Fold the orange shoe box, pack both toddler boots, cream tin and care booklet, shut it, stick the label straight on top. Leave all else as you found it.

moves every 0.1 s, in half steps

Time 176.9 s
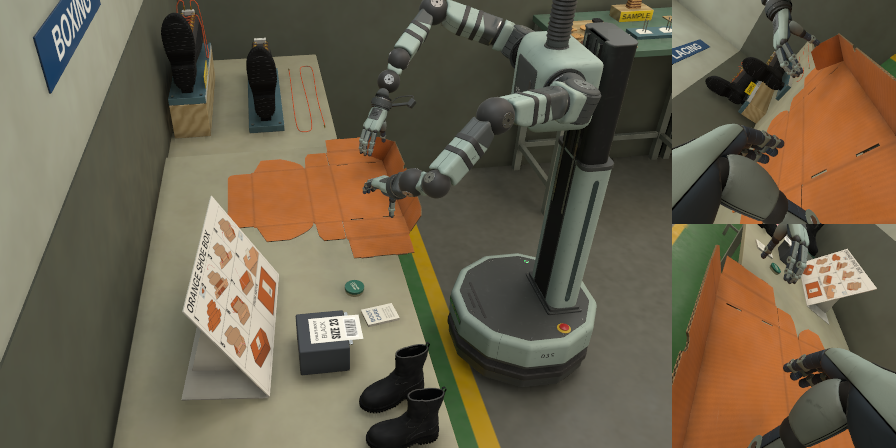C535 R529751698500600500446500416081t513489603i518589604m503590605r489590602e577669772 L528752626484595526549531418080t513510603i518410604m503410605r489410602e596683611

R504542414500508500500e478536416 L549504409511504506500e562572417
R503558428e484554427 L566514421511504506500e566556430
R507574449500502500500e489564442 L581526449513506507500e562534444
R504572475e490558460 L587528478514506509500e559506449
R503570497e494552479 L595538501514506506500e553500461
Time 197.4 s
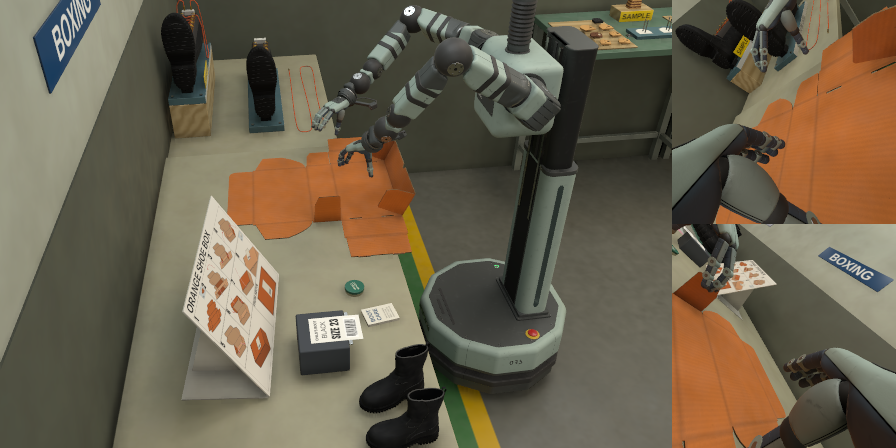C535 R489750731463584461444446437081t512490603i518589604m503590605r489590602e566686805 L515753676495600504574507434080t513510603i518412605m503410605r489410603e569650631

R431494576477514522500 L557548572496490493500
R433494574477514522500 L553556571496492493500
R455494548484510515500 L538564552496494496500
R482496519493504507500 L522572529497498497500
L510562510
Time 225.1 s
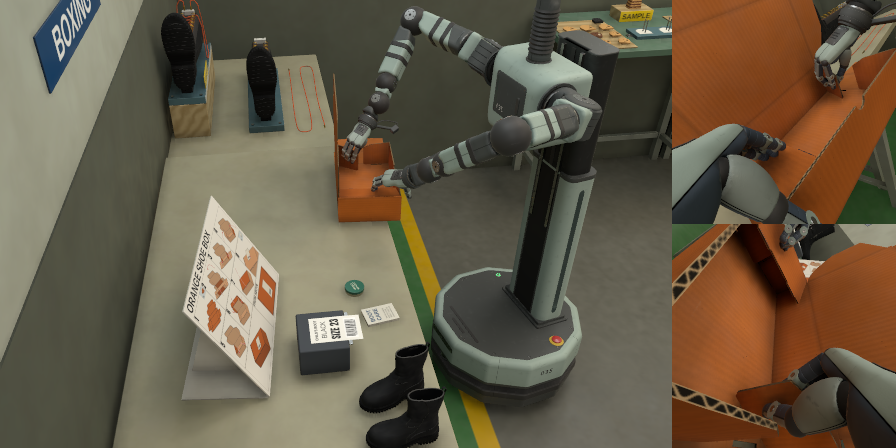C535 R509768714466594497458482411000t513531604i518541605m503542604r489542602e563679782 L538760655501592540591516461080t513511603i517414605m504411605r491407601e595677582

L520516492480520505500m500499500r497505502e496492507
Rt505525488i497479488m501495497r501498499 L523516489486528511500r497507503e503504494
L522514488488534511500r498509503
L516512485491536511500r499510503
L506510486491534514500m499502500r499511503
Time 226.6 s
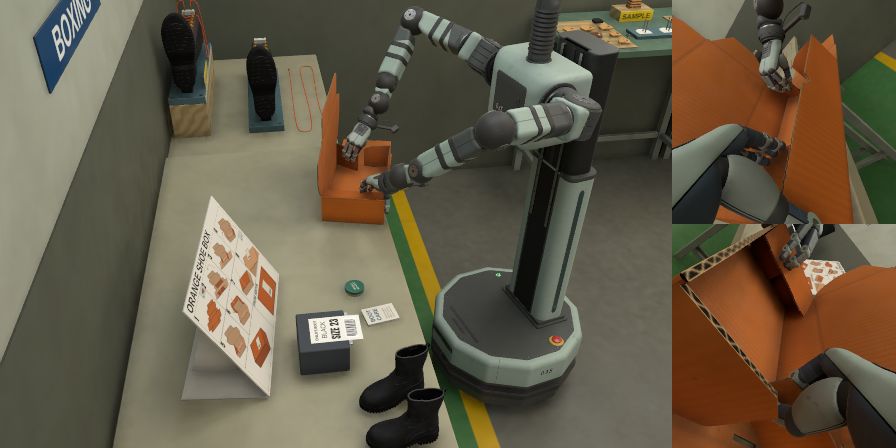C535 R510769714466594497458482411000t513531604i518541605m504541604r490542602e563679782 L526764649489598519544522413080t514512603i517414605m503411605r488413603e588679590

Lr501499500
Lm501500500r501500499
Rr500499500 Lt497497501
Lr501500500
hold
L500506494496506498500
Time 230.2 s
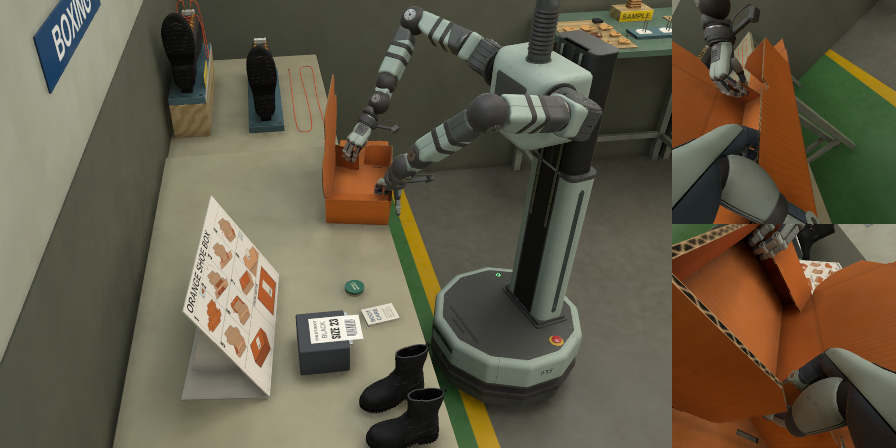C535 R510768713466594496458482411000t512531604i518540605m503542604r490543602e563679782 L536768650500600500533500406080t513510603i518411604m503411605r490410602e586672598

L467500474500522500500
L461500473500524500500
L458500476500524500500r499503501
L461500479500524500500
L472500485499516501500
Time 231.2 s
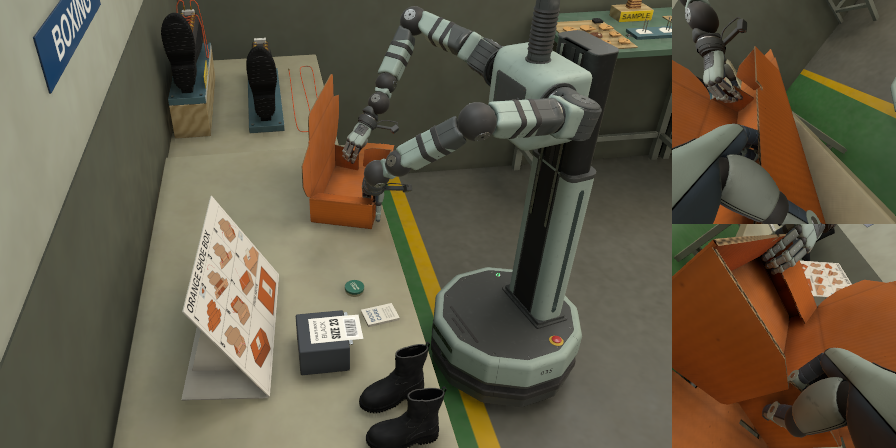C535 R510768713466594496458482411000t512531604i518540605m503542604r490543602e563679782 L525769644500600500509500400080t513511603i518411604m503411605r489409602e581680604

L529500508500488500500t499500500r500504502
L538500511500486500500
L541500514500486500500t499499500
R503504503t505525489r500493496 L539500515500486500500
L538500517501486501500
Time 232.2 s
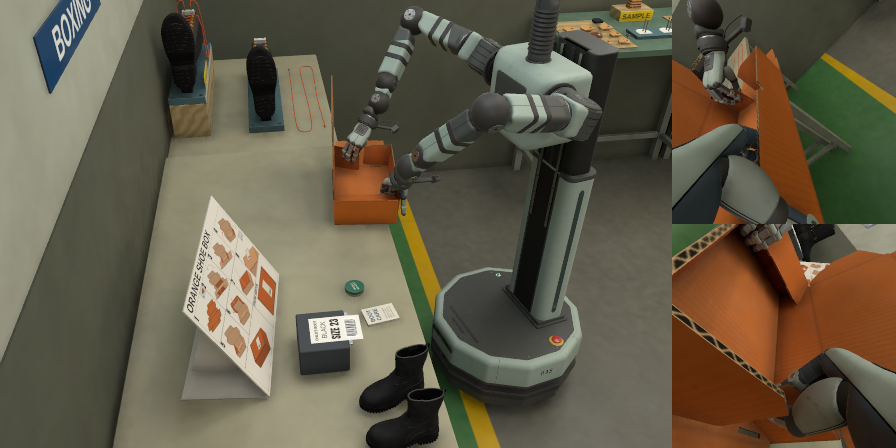C535 R510768713466594496459482411000t511531604i518539605m503543605r488545603e563679782 L541769651500600500532500405080t513510603i518411604m503411605r489411603e587670596

L529494514500490500500
L521488499500494500500
Rt507525489i497481489 L512484483r500501500
L505484470
L504488463r499505502
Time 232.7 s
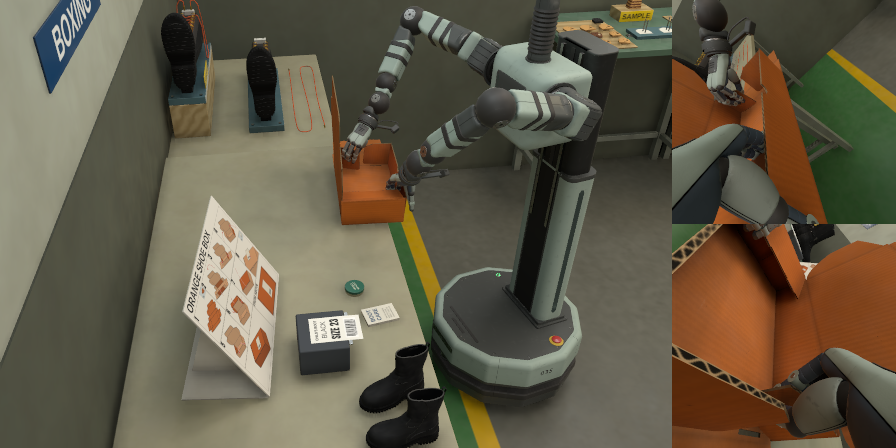C535 R510768713467594496459482411000t511530605i518539604m503543605r488546603e563679782 L546766652500600500538500407080t512510603i517410604m503411605r490404600e589667594

L495492463r499508503
Rr503489495 L484496466r499510504
Rt508526488i498484490r503488494 L485500476r499512504
Li501503501r499514504
L499502490r499515504
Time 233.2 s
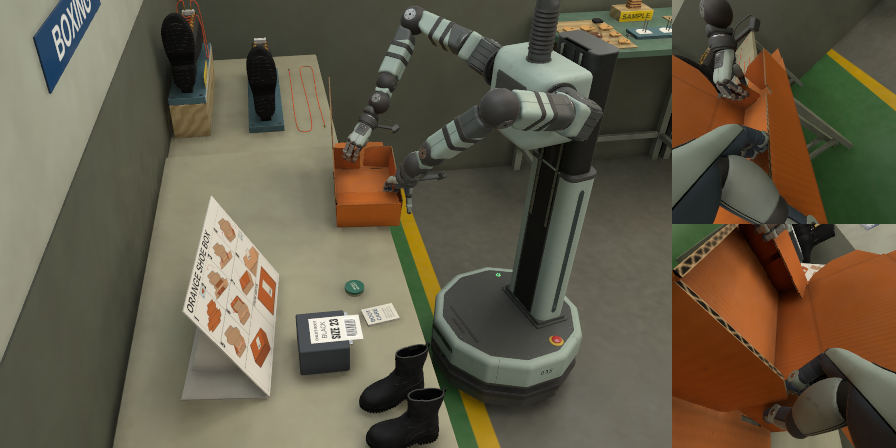C535 R510768713466594496460482410000t510529605i517537603m503543605r490548603e563679781 L543765647500600500537500407080t512510603i517410604m503411605r490404600e590667593

Lr498516504
Rt510527488i498485491r501488494 Lr498516505
hold
Lr499516505
Li501499500r499516504
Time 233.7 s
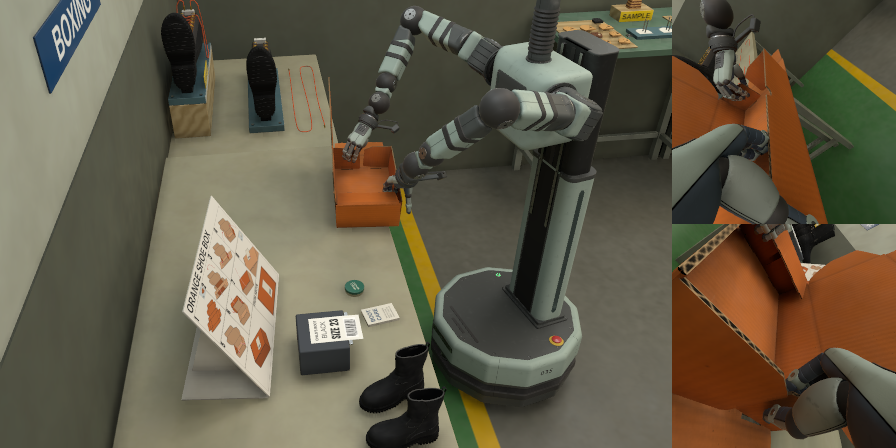C535 R510768713466594496460482410000t510529604i517537603m503543605r489548603e563679781 L543765647500600501537500407080t512510603i518412605m503411605r489407601e590667593

Ri498486492 Lr499516504
Lr499516504
Li501500500r500516504
L501502499r500516504
Rt511527488m501494497r502487493 L501500513
L501492521r500515503
L502482523i501498499r500510501
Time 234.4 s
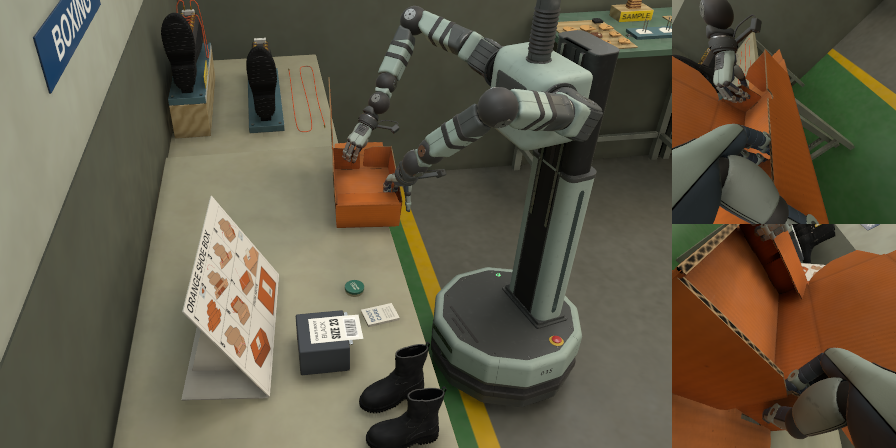C535 R510768713466594496460482410000t511530605i517537604m504543605r490548603e563679781 L543764649500600500538500407080t512510603i518412605m503411605r489419605e590666594

Rt511527488i498486492m500495497r500489494 L499470520r501506501
L500462514r500496499
Ri498483491m500496498r500494496 L496452504i499497499r500488498
L487444493500504500500i499497499r500487497
Rt508525489i498481490 L471448481500512500500
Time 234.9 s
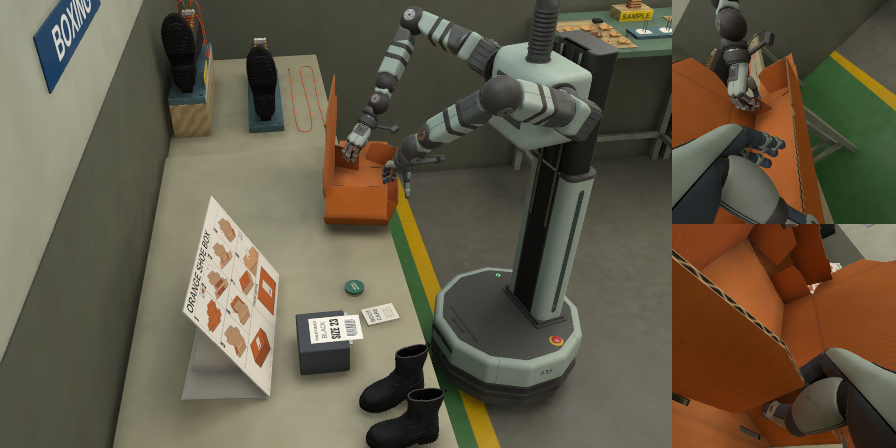C535 R510769713467594496459482411000t513531604i518540605m503543604r490544600e563679781 L542754652500600500537500407080t512510603i518412605m503411605r489414603e592659596

L453468470500522500500
L442488467500528500500
L436498467500530500500r500499500
Rm501495498r501496498 L434504468500530500500
L436508470500530500500
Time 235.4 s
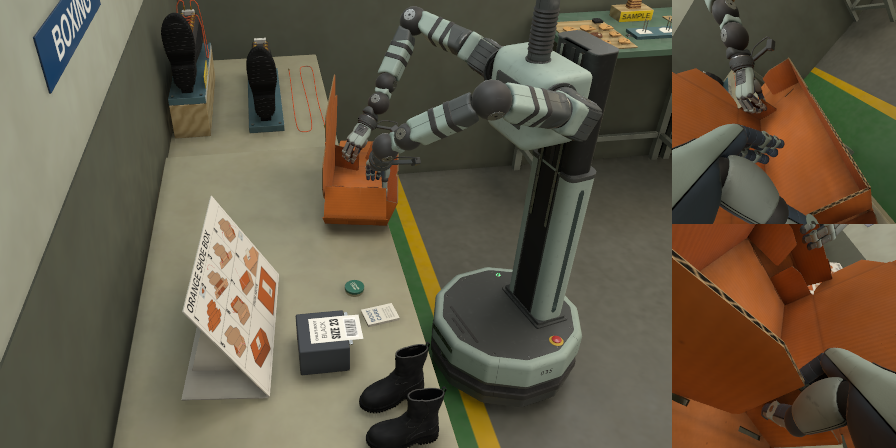C535 R510769713467594496458482411000t513531604i517540605m503543604r490544600e563679782 L526750644501600500514500401080t512510603i518411604m503411605r489410602e586666601

L451508477501524501500
L478502488
L496498496499502501500
hold
hold
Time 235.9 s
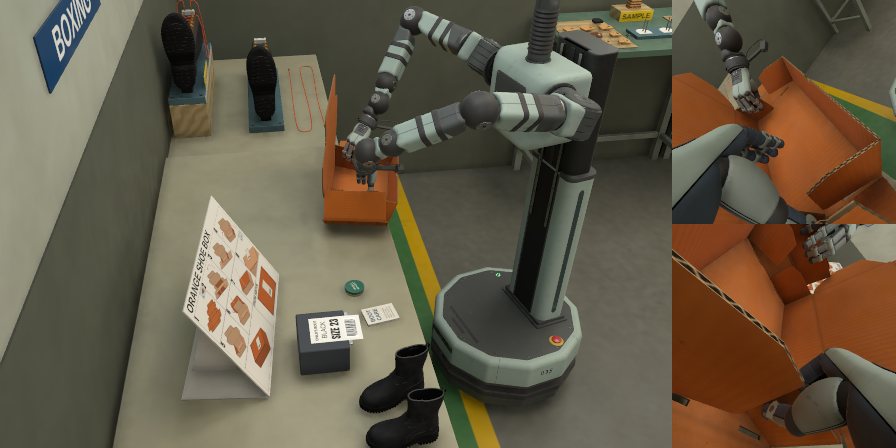C535 R510769713466594496458482411000t513531605i517540605m504542605r490544600e563679782 L519751641500600500503500400080t512510603i518411604m503411605r489410602e582673605

hold
L508490531500494500500
L511482564500488500500
L513486584500484500500
L515502582501484501500
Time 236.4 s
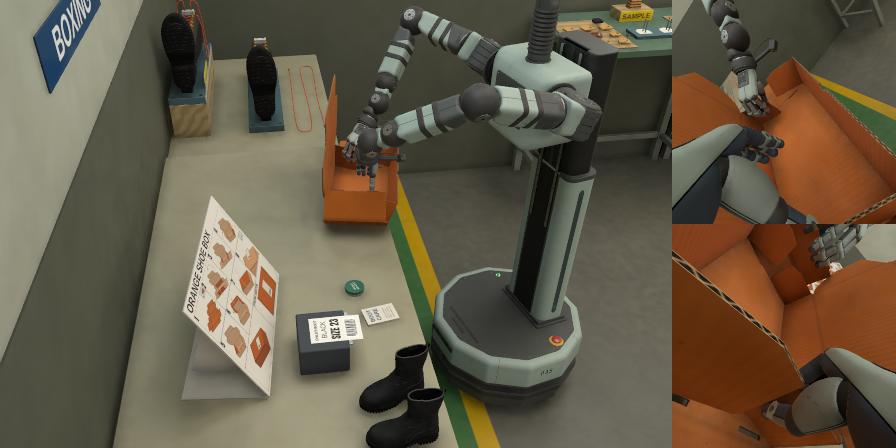C535 R510769713467594496458482411000t513531605i517540605m504542605r490544600e563679782 L520749650500600500509500400080t512510603i518411604m503411605r489410602e583669608

L516526573501484501500
L515546557500484500500e488524517
L514566539500486500500
L515576522500488500500
L515574510500492500500
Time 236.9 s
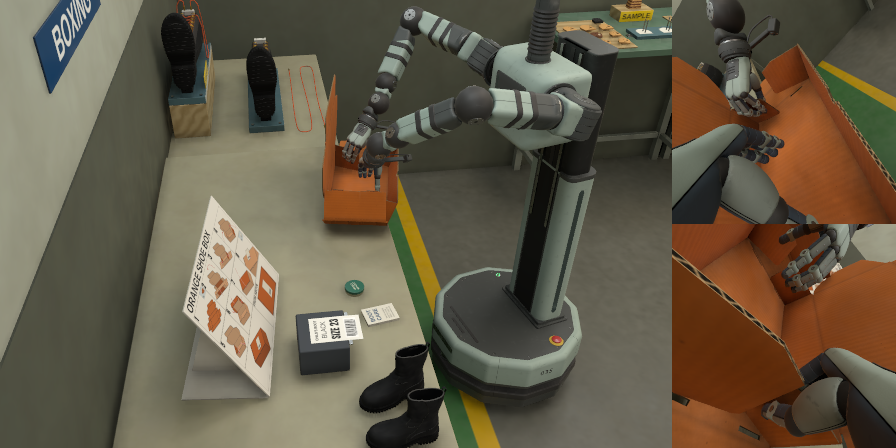C535 R510769713466594496458482411000t513531605i517540605m504542605r490544600e563679782 L524760665500600500522500403080t512510603i518411604m503411605r489410602e580675612

Rt507525489m500495497r500497498 L517564506501496501500
L518550502
L523540501
L527522502500496500500
L534510507500492500500
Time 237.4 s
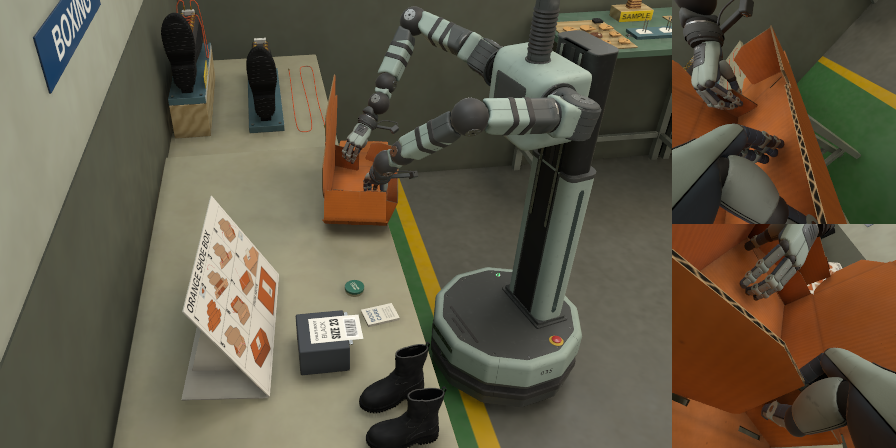C535 R510769713467594496458482411000t513531605i517540605m504542604r490544600e563679782 L529774667500600500526500403080t512510603i518411604m503411605r489410602e579681611

L536500512500488500500
L536500518500484500500t501500500
R503506500t506525489i498481490r500498499 L533498521500482500500t503500500
R501510501 L531498521500482500500
R503512503 L521500513500488500500t504500500
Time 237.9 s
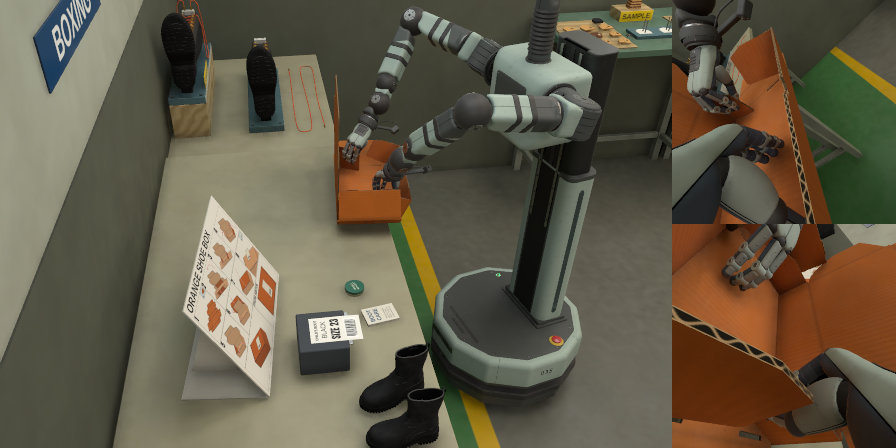C535 R510769713466594496459481411000t512531604i517540605m504543604r490545600e563679781 L537774671500600500538500407080t510510603i518411604m503411605r489410602e580677610

R504514504
L503500500t505501500
hold
Lt505500500
R503514506 Lt506500500
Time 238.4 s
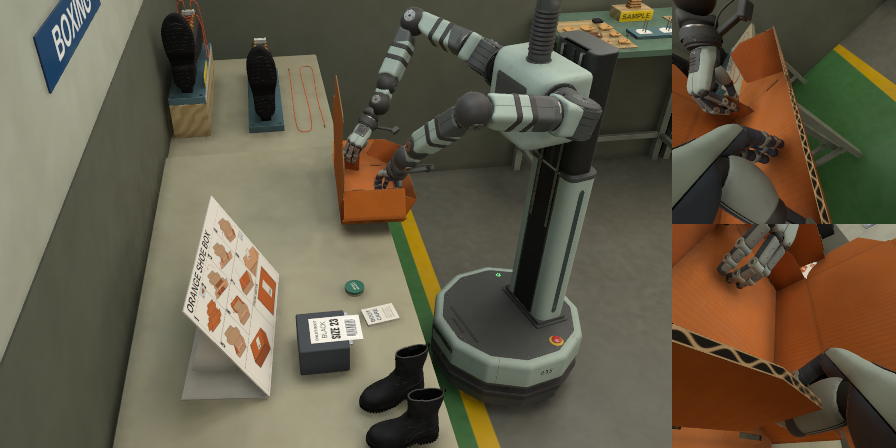C535 R510769713466594496459481411000t512531604i518540605m504543604r489546600e563680781 L539774672500600500541500409080t511510603i518411604m503411605r489410602e580677610

Lt505499500
Lt505498501
Lt506497501
Lt505496501
Lt505496501
Rt508525489m500494497
hold
Lt503499500
hold
Lt503499500
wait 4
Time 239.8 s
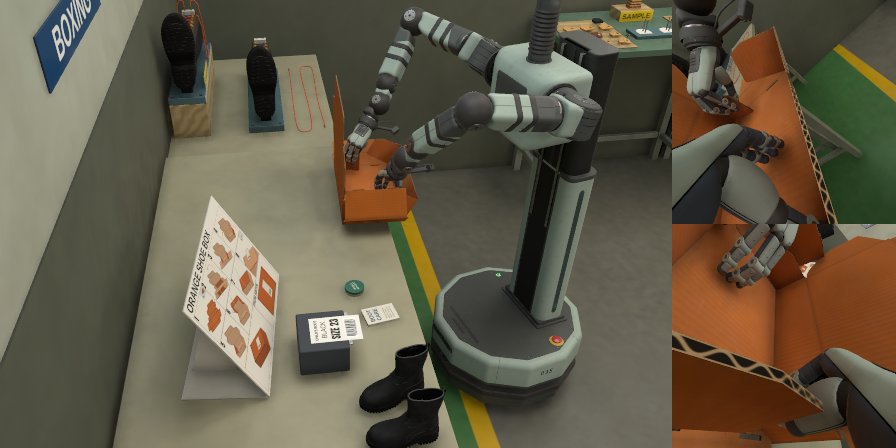C535 R510769713466594496459481411000t512531604i518540605m504543604r489546600e563680781 L539774672500600500541500409080t514507603i518411604m503411605r489410602e580677610

L490458498t503499500
L482416498t502499500e516450491
L487392495t499501501e526432484
L503394492501498501500t497503501
Rt509525488r500498500 L512404478508490503500t497503500
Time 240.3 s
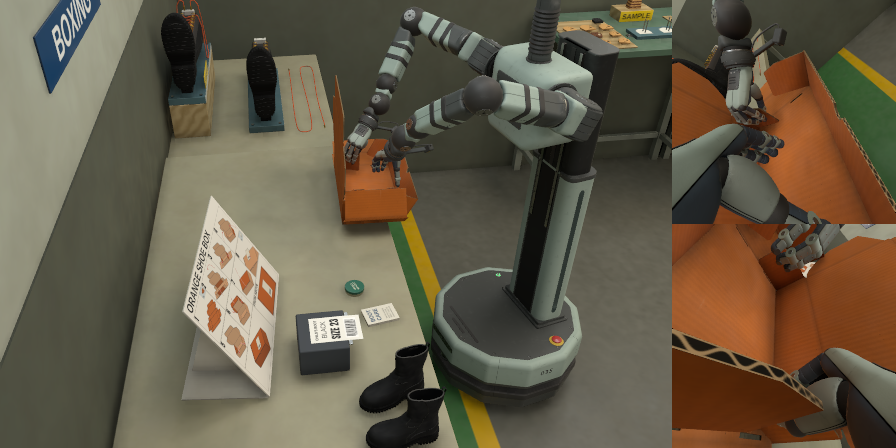C535 R510769713466594496459481411000t512531604i518540605m504543604r489546600e563680781 L537755671499600500541500409080t515508604i518411604m503411605r489410602e585664608

L518420464517482506500t498502499
R503514503 L518442452524476508500
Rt508525489m500493496r501496499 L520462448527474508500
L520472445527474508500
L520472448525474509500
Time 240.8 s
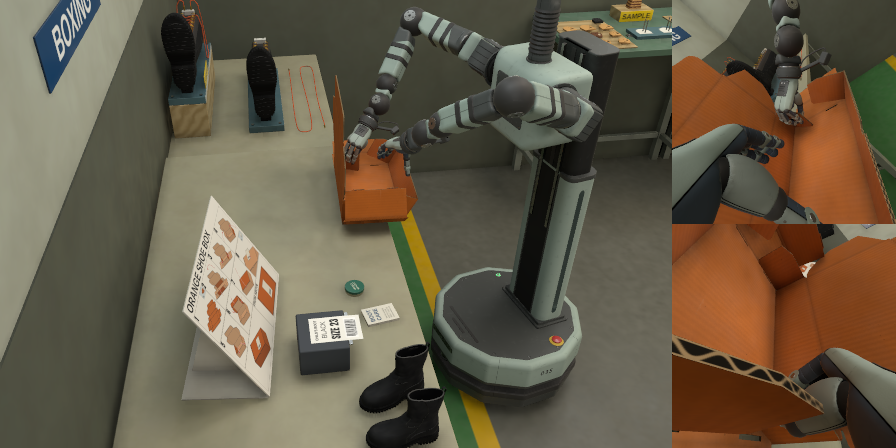C535 R510769713466594496459481411000t512531604i518540605m504543604r490545601e563680781 L541741662492598517556518419080t513510603i518411604m503411605r489410602e598659588

L520474448525474509500
L521474450527474508500e563532424
L521478450528472509500e566540427
L520484448527472511500
L518494450525474509500
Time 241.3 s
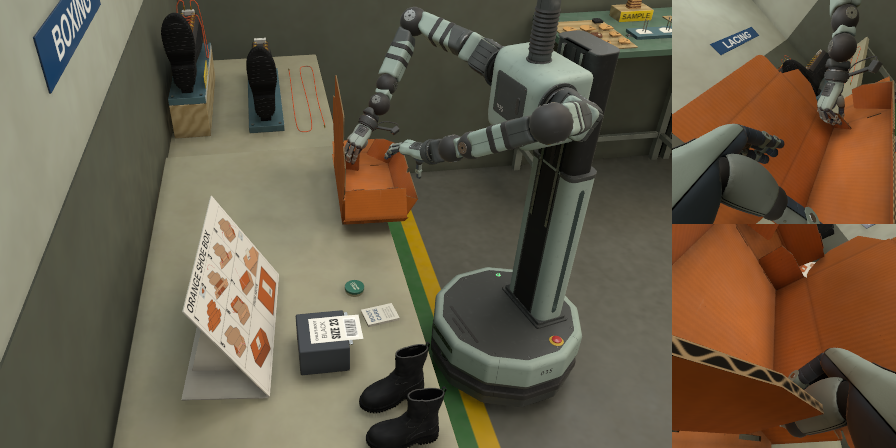C535 R510769713466594496459481411000t512531604i518540605m504542604r490545601e563680781 L545734649478590536571541443080t513510603i518411604m503411605r489410602e615666569

L518502452525474509500
L518510452525474509500
L518514450525474509500
L517516451527472508500
L517516454528472509500
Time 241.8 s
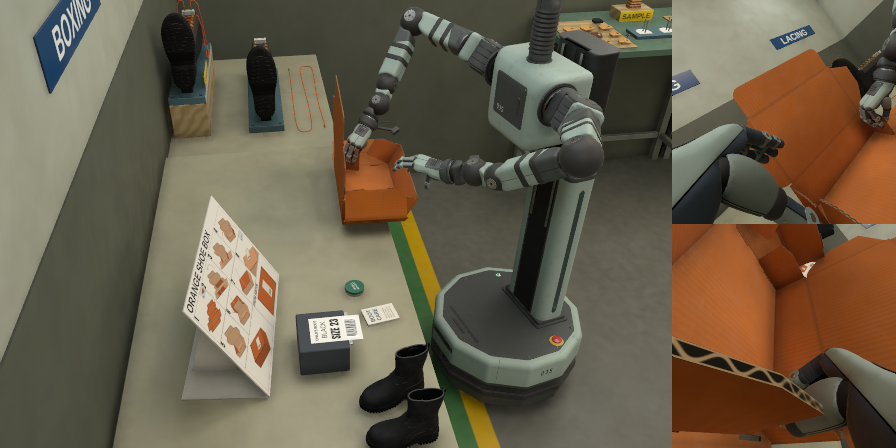C535 R510769713466594496459481411000t512531604i518540605m504542604r490545601e563680781 L550735634459577549578558476080t513510603i518411604m503411605r489410602e630681559

L517516454527474511500
L517520454525474509500
L514536457525476509500
L508556465522478509500
L500578483513486505500
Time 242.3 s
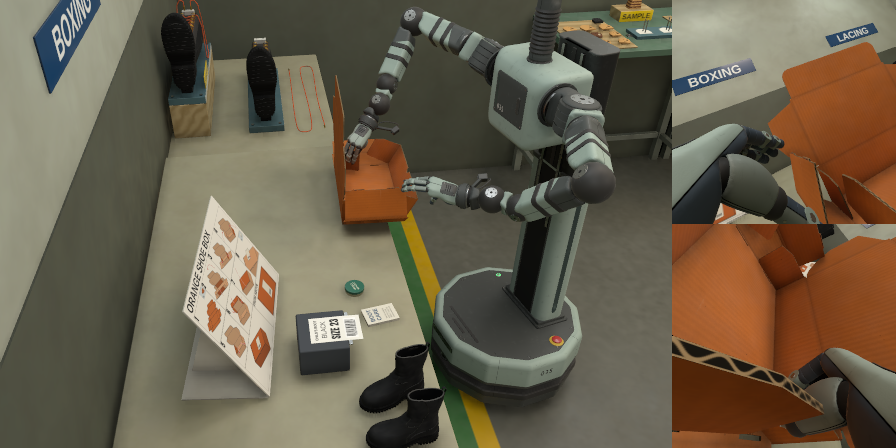C535 R510769713466594496459481411000t512531604i518540605m504542604r490545601e563680781 L552743623441560554575566508080t513510603i518411604m503411605r489410602e636696556

L493584507506494503500
L489558535504500504500
Rt509525488m500494497 L490524556508500506500
L492504565511498509500
L495502568512496510500
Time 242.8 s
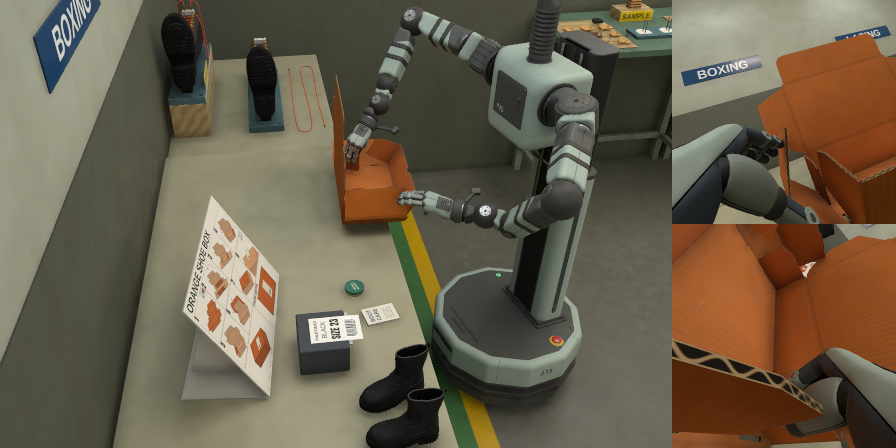C535 R510769713466594496459481411000t513531604i518540605m504543604r490545601e563680781 L550755631437553556571568515080t513510603i518411604m503411605r489410602e623711563

L497502569514494512500e469572540
L495500565515494510500e485576539
L489500541510498505500e491544525
L480498516503500497500e488504508
L473494503499502493500e484480498
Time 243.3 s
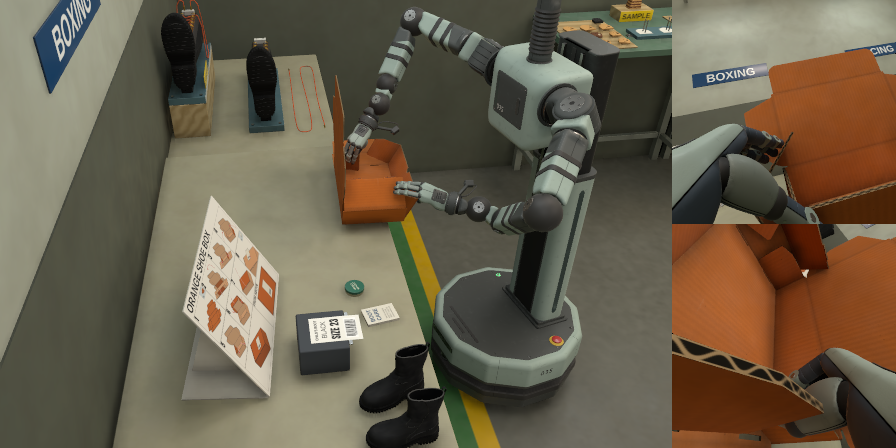C535 R510769713466594496459481411000t513531604i518540605m504543604r490545601e563680781 L547755644433545559567570524080t513510603i517410604m503411605r489410602e618723570

L472496502497502491500i501501500e485476495
L472496502496502490500e486476497
L472496502496502490500
L472496502497502491500
L474496502499502493500
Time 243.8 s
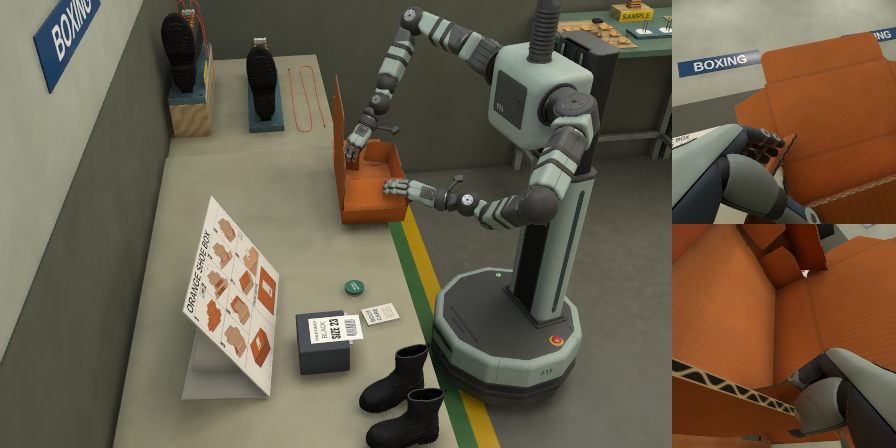C535 R510769713466594496459481411000t513531604i518540605m504543604r490545601e563680781 L540754644438551559573565521080t513511603i518411604m503411605r489410602e614717570

L484496501i499500500
L493498501500500497500
hold
Lt500499500
L500500503499502499500t500500499
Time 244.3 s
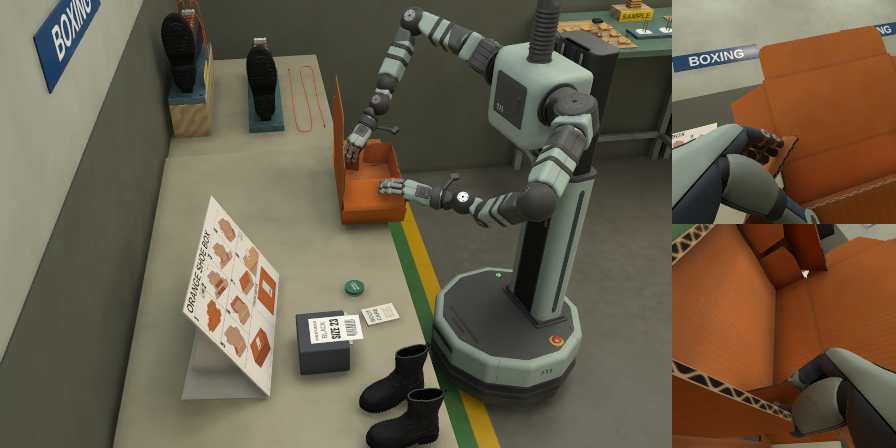C535 R510769713466594496459481411000t513531604i518540605m504543604r490545601e563680781 L538754644439553559575563520080t512512602i517411604m503411605r489410602e613715570

L497500506495512491500t500501499
L491502508492522483500t500502499
L488504508489526480500t500502499
L490506510487526477500
L493506513482526478500
